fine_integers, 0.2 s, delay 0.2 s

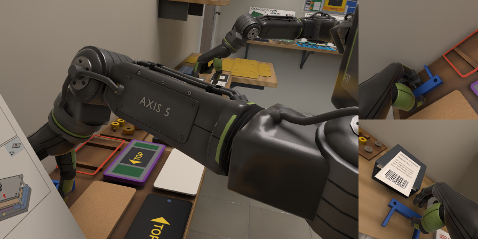R 432 -368 52, -1 0 -100, 100 -7 -1, 27, tips 15 26 125, 24 68 126, 6 68 125, -10 40 66, -22 39 60. L 576 335 21, -8 0 -100, -100 1 8, 15, tips 15 -32 124, 24 -63 125, 6 -63 125, -9 -40 60, -21 -40 54. Base. Camera 330 717 327, 15 -92 -35, -98 -20 10
43183,-36815,5183,-22952,-21404,74,2701,1459,2575,12469,2390,6757,12571,598,6795,12503,-1008,4035,6604,-2156,3926,5962,57623,33481,2147,21669,-21986,-839,1548,1523,-3226,12439,2363,-6284,12509,608,-6264,12522,-947,-4019,5970,-2104,-3978,5437,0,0,0

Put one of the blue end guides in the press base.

43186,-36830,5179,-22953,-21404,73,2720,1468,2558,12471,2390,6774,12575,596,6814,12551,-1010,4035,6611,-2095,3916,5897,55059,27809,4674,18178,-25046,-963,53,1709,-4974,11867,2256,-5511,12289,562,-5312,12132,-1043,-4120,5627,-2132,-4159,5111,-21,19,0
